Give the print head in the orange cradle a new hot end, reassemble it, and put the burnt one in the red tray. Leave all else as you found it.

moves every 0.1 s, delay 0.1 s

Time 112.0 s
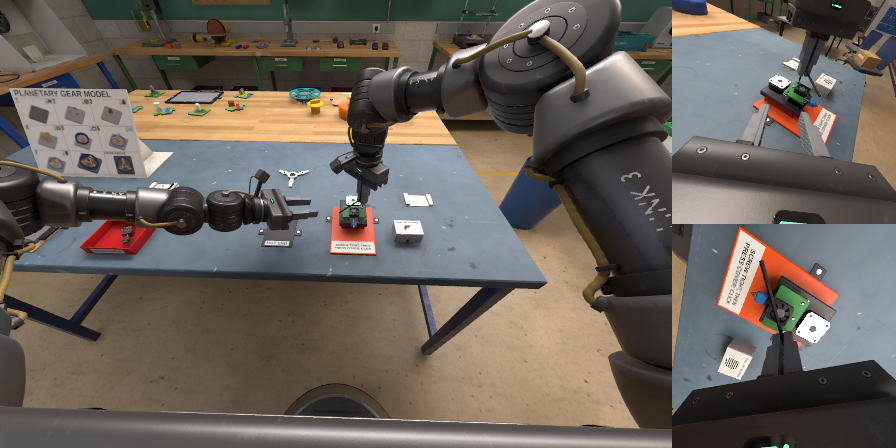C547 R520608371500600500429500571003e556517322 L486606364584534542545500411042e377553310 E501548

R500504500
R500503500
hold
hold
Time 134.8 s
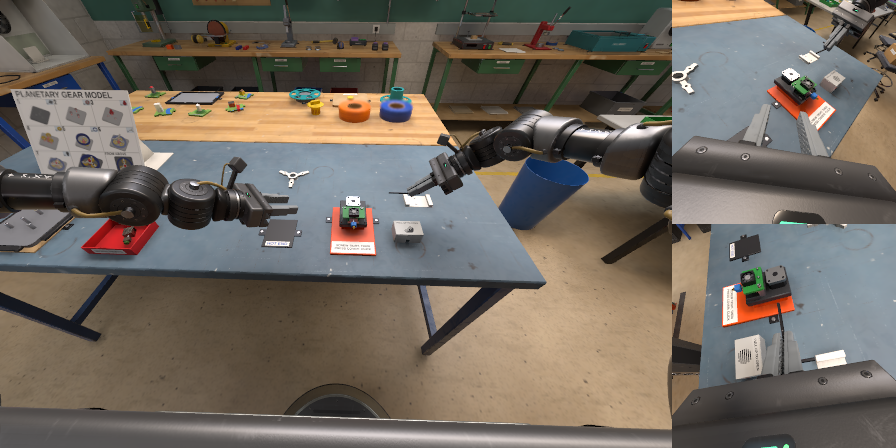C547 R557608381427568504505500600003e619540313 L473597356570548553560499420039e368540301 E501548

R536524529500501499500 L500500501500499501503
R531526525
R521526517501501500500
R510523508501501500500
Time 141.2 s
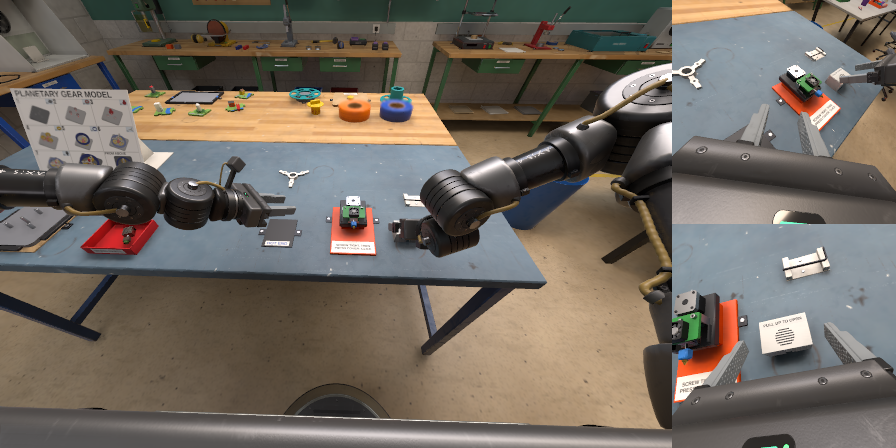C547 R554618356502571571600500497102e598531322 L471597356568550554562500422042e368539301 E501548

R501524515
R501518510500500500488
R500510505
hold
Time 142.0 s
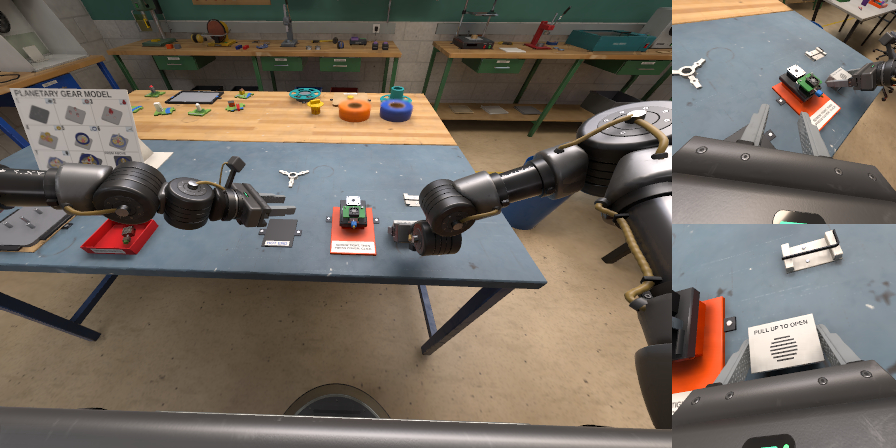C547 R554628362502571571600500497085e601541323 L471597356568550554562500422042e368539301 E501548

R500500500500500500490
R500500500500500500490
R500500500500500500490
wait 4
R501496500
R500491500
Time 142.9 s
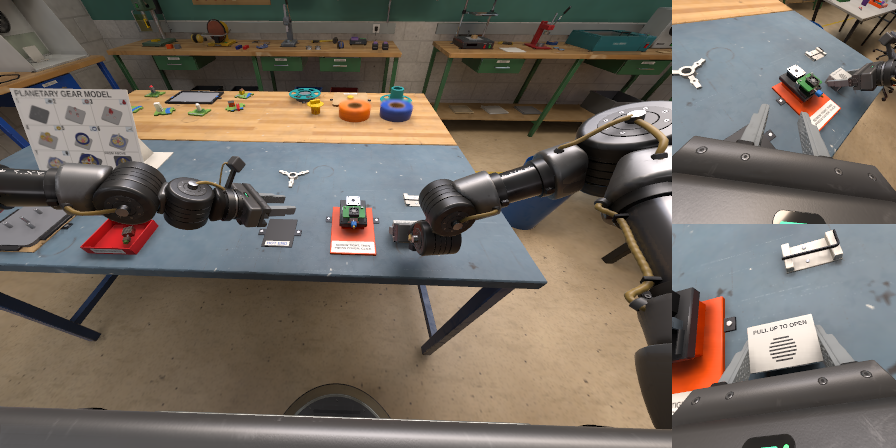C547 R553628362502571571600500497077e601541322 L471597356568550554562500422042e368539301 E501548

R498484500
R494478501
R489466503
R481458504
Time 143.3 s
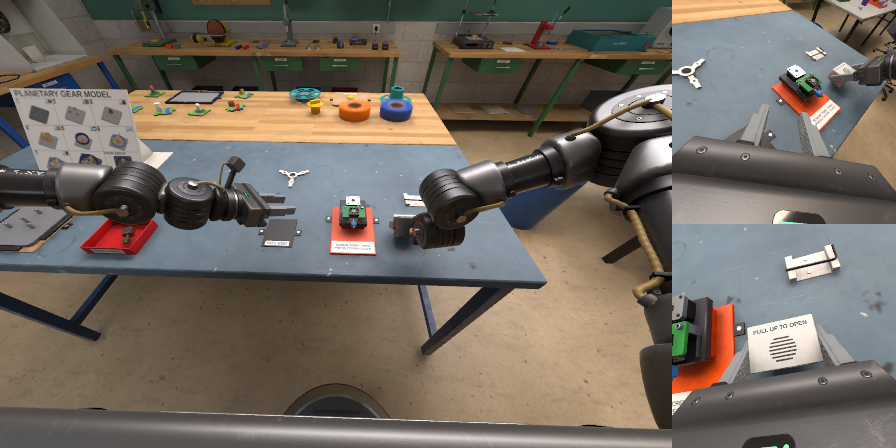C547 R552621363502571571600500497077e601536322 L471597356568550554562500422042e368539300 E501548

R469462507e468465501
R456473510e451468504
R448485513e441476505
R445493514e441487505
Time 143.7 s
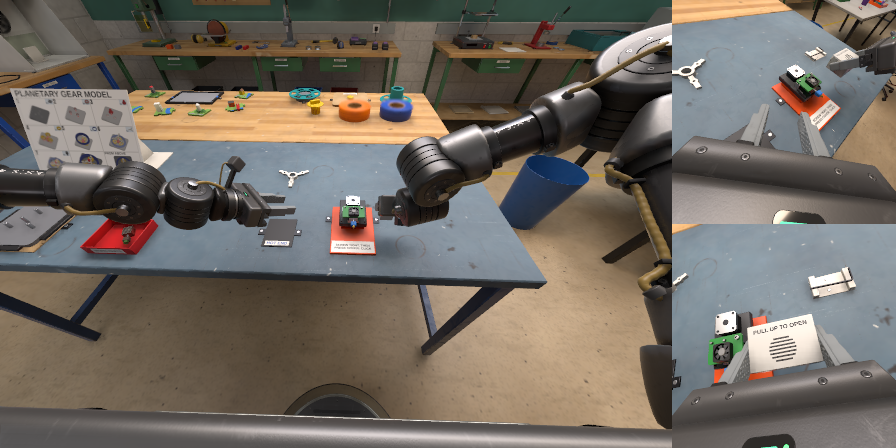C547 R538607366502571571600500497077e588523322 L471597356568550554562500422042e368539301 E501548

R448498513
R453500512
R467504508
R480506504
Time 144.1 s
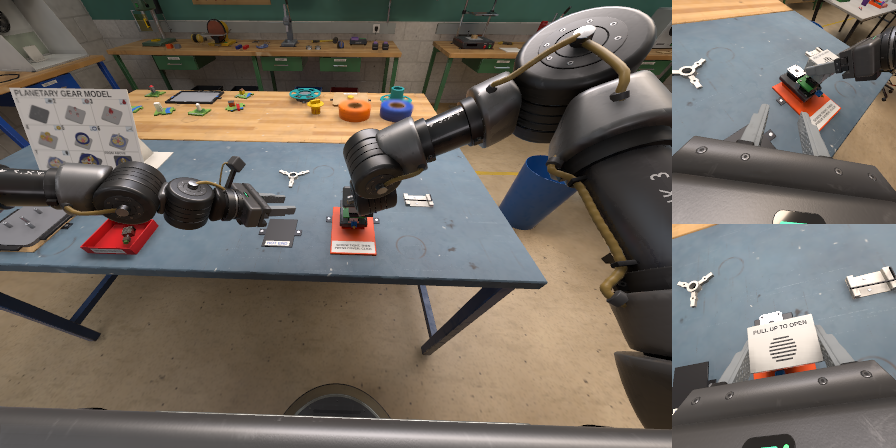C547 R518607371502571570600499497077e566520324 L471597356568550554562500422042e368539300 E501548

R492505502
hold
R500500500
hold
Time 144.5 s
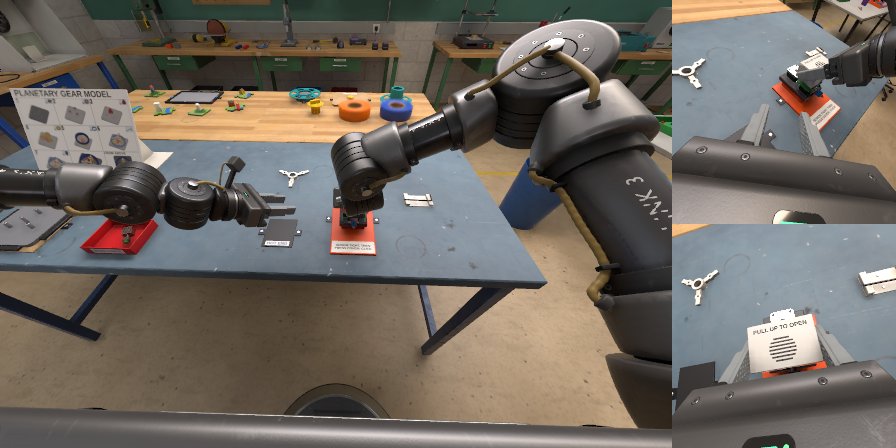C547 R514608372502571571600500497077e561523325 L471597356568550554562500422042e368539300 E501548

hold
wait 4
R500500499
R500502499
R500504500
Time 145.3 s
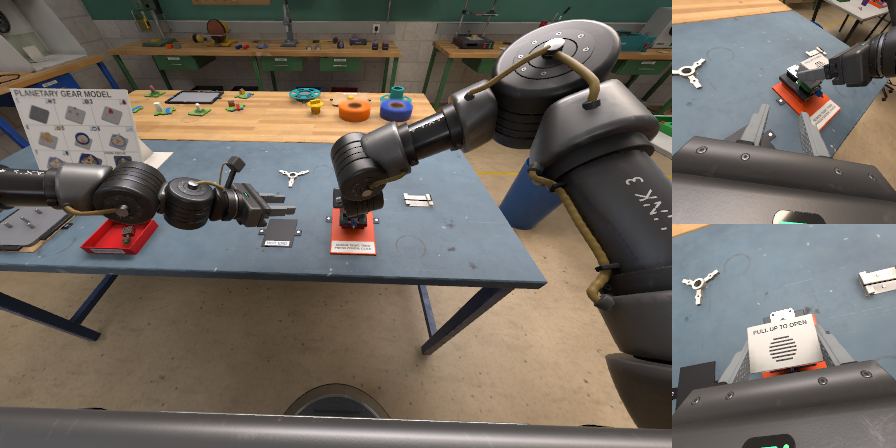C547 R514608372502571571600500497077e561523325 L471597356568550554562500422042e368539300 E501548

R500506500
R500506500
R500506499
R500506499
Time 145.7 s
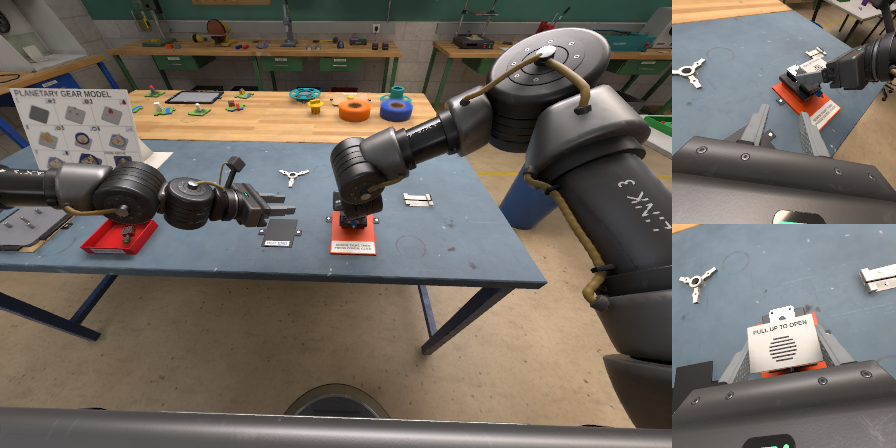C547 R514611372502571571600500497077e561524325 L471597356568550554562500422042e368539300 E501548

R500506500
R500505500
R501505500
R501506499
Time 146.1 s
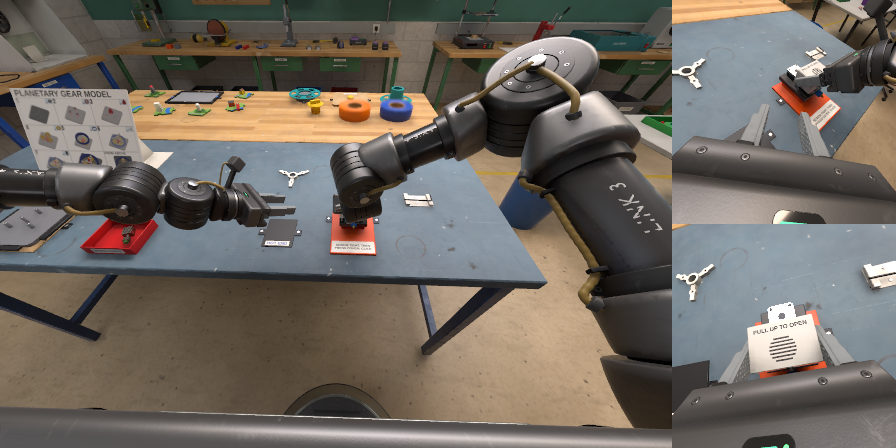C547 R514613372502571571600500497077e560526326 L471597356568550554562500422042e368539300 E501548

R501506499
R500506499
R500505499
R500505499
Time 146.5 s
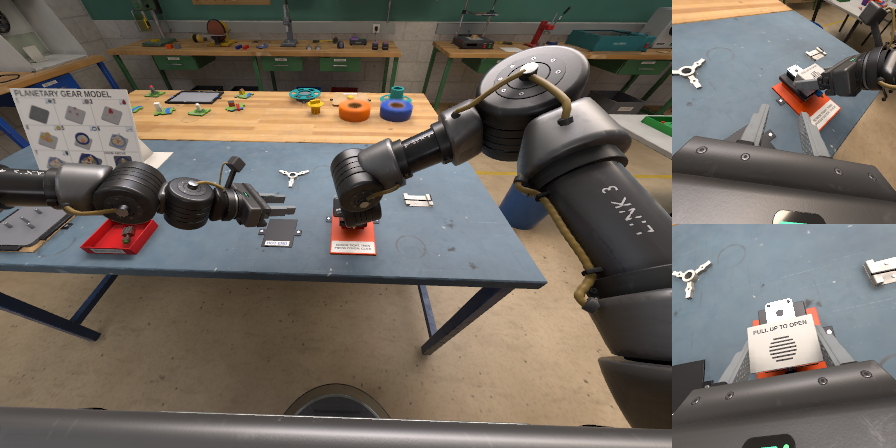C547 R514616371502571571600500497077e560528326 L471597356568550554562500422042e368539300 E501548

R500505499
R500504499
hold
hold
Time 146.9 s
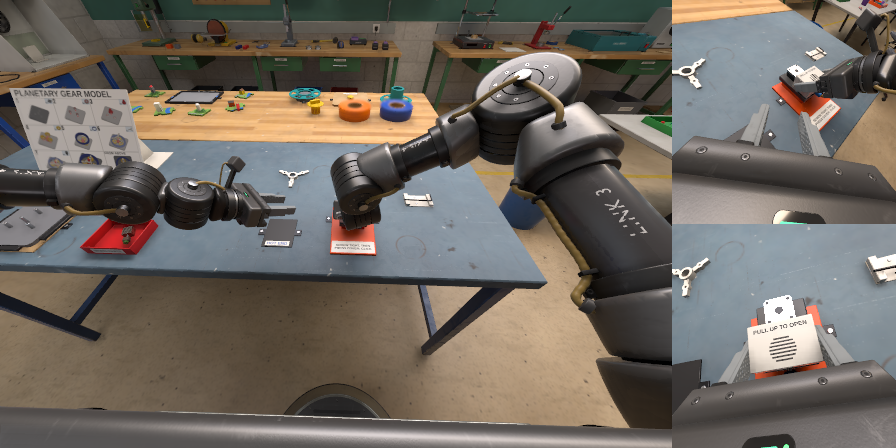C547 R514618371502571571600500497077e560530327 L471597356568550554562500422042e368539300 E501548

hold
R500502499
R500505499
R500506499
R500508499
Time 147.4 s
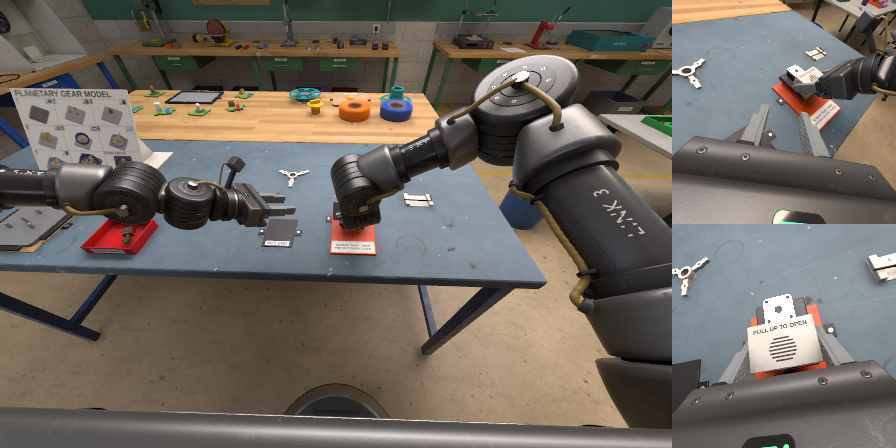C547 R514618372502571571600500498077e560530327 L471597356568550554562500422042e368539301 E501548

R500510499
R500512499
hold
hold
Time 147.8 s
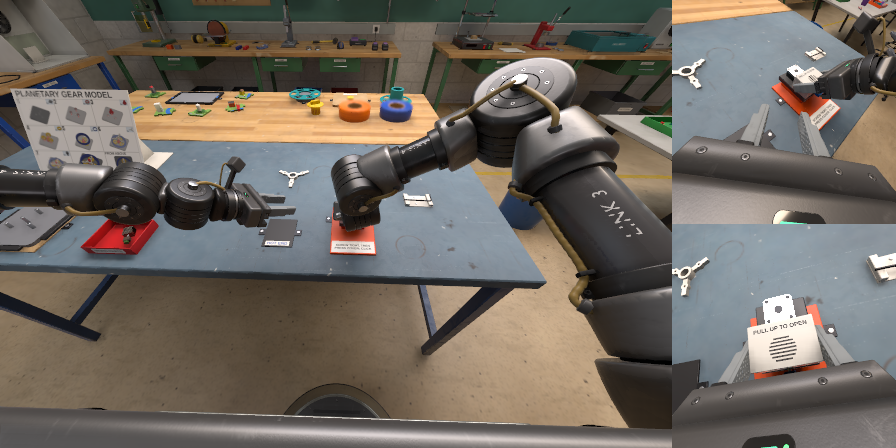C547 R514619372502570571600500498077e560531328 L471597356568550554562500422042e368539301 E501548

hold
R500507499
R500502499
R500500499
R500499499e498496499
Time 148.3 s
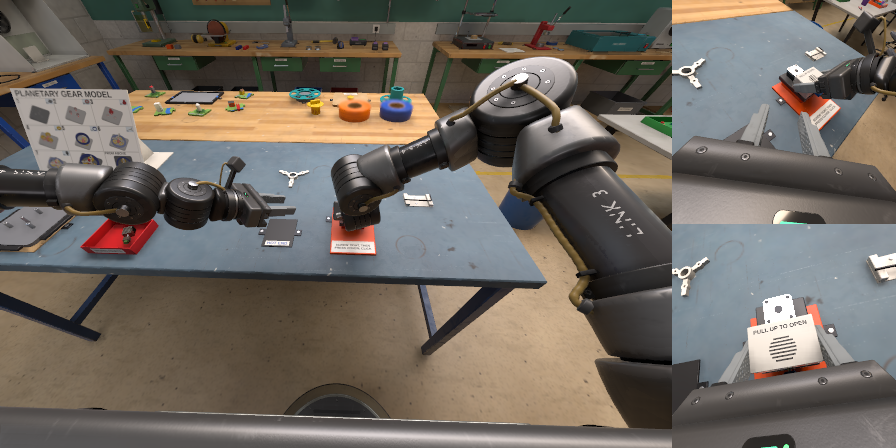C547 R514618372502570571600500497077e560531327 L471597356568550554562500422042e368539301 E501548

hold
hold
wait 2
R500499499500500500523
hold
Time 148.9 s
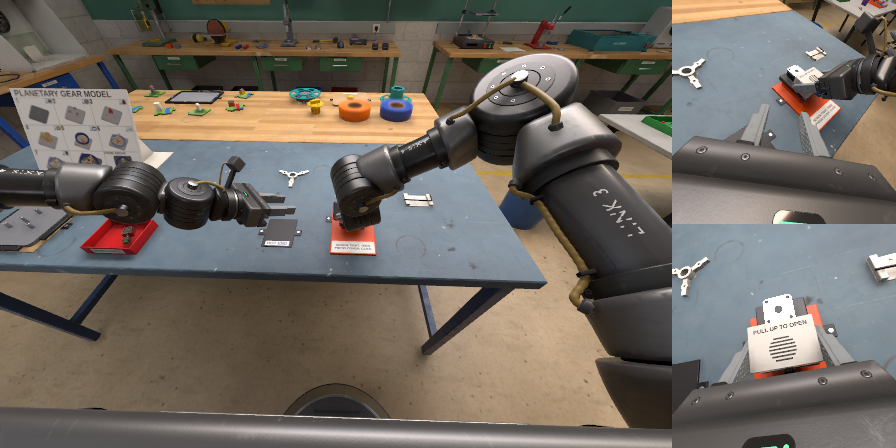C547 R514618371502570571600500497077e559530326 L471597356568550554562500422042e368539300 E501548

hold
R500500500
hold
hold
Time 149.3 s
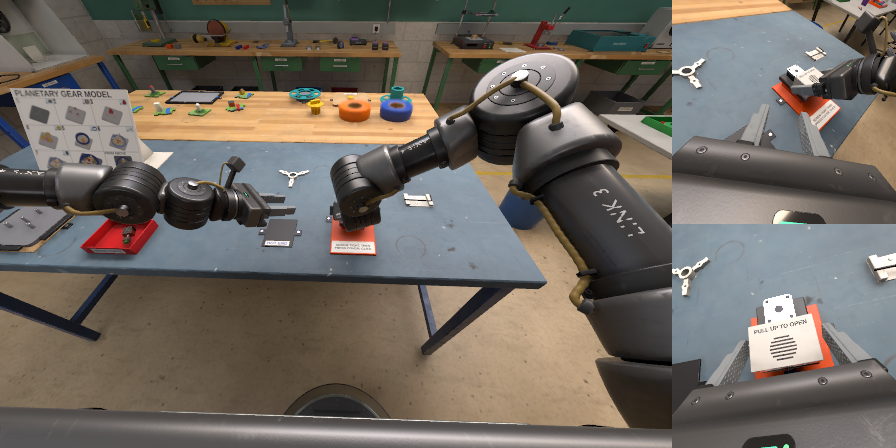C547 R514618371502570571600500498100e559530327 L471597356568550554562500422042e368539301 E501548

hold
hold
R500493496
R500485493
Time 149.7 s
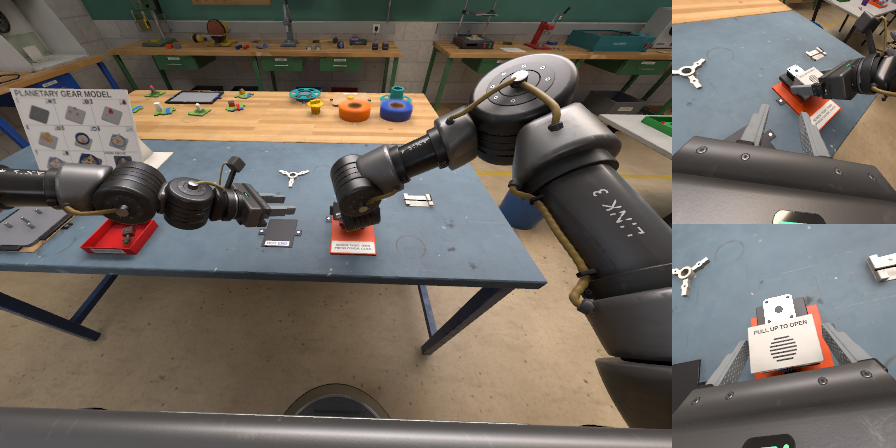C547 R514618371502571571600500497100e559530327 L471597356568550554562500422042e368539301 E501548

R501473487e499476493
R503465481e495459486
R510463472e496451481
R518466466e498449476
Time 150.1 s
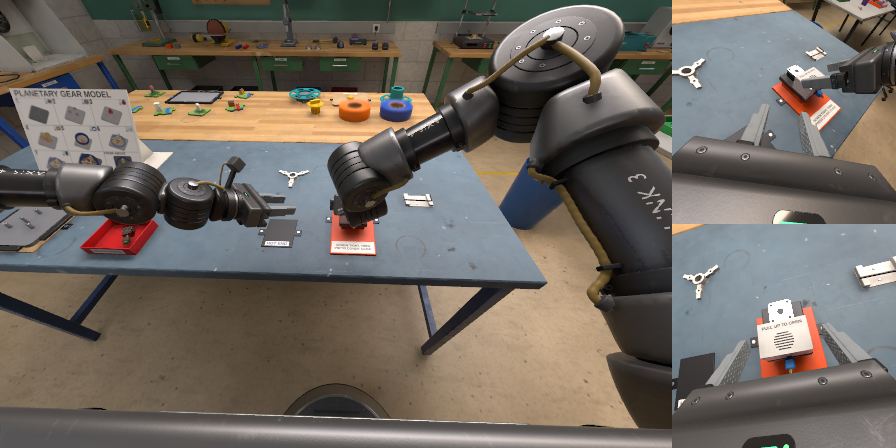C547 R515607365502570571600500498100e559520323 L471597356568550554562500422042e368539300 E501548

R523472464e502456477
R524477467e505465480
R519485475
R512490484
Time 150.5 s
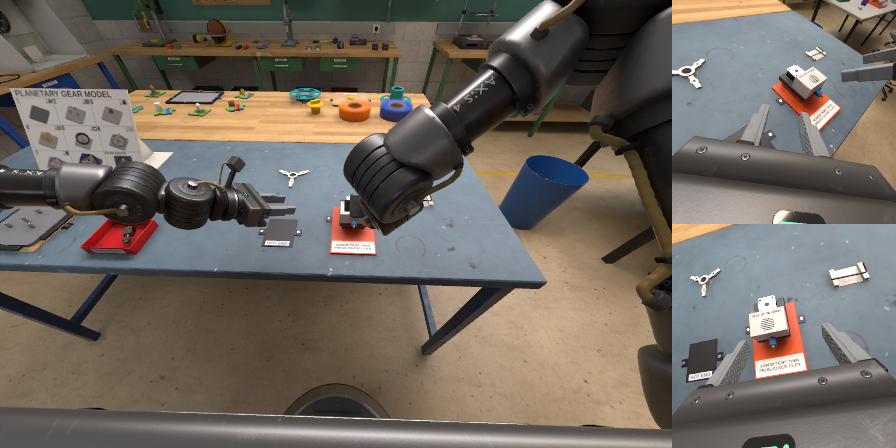C547 R524596352502570571600500498100e559502315 L471597356568550554562500422042e368539301 E501548

R506495492
hold
hold
hold
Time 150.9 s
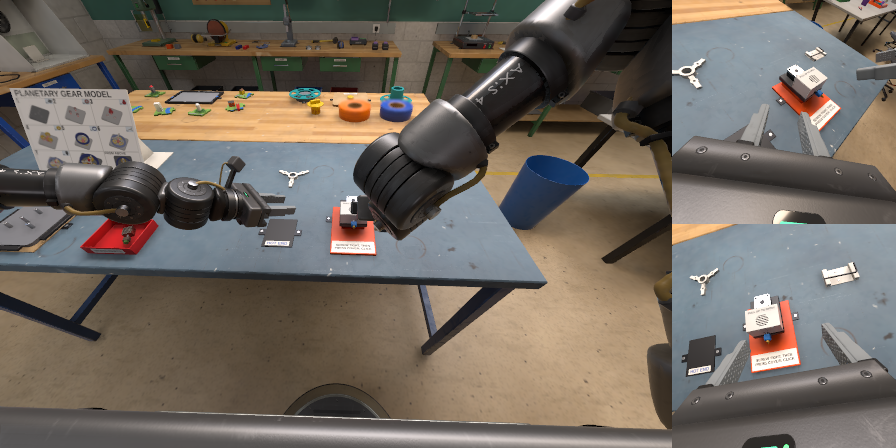C547 R526594348502570571600500498100e561498312 L471597356568550554562500422042e368539301 E501548

hold
hold
hold
hold
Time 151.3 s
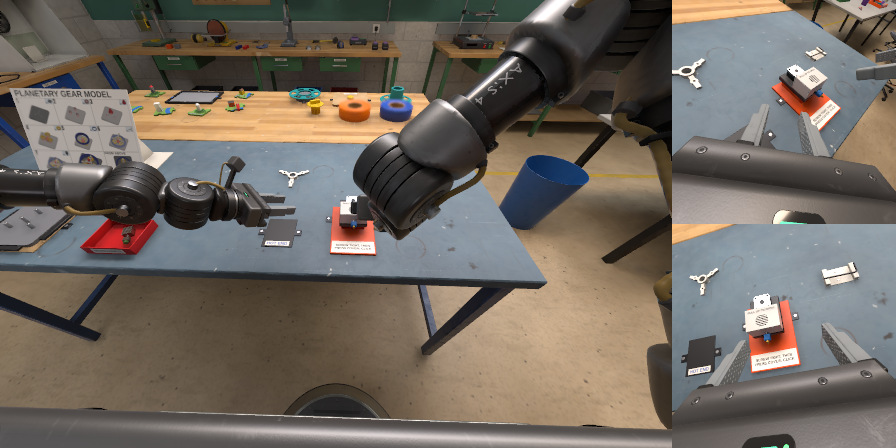C547 R526594348502570571600500497100e561498312 L471597356568550554562500422042e368539300 E501548

hold
hold
hold
hold
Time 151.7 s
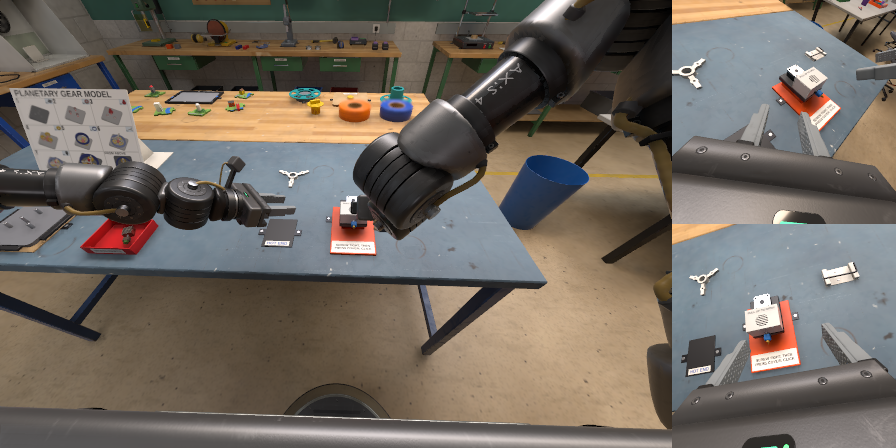C547 R526594348502570571600500497100e561498312 L471597356568550554562500422042e368539300 E501548

done
